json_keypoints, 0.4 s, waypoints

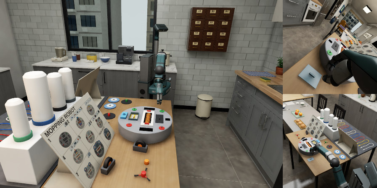R 235 -667 961, 0 0 -100, 23 -97 0, 22, tips 15 28 124, 23 65 125, 7 66 125. Base. Camera 537 -1830 1495, -33 87 -37, 93 37 2
{"arm": {"points": [235.1, -667.2, 1080.9, 230.3, -646.6, 961.0, 240.0, -687.4, 960.9], "thumb": [14.6, 28.4, 124.0], "index": [23.5, 65.1, 125.3], "middle": [6.7, 65.6, 124.8]}, "base": [0.0, 0.0, 0.000]}

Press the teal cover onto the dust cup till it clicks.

{"arm": {"points": [255.9, -658.0, 1031.2, 250.2, -637.7, 911.2, 261.5, -678.4, 911.2], "thumb": [14.6, 28.1, 124.0], "index": [23.5, 65.2, 125.2], "middle": [6.7, 65.7, 124.8]}}
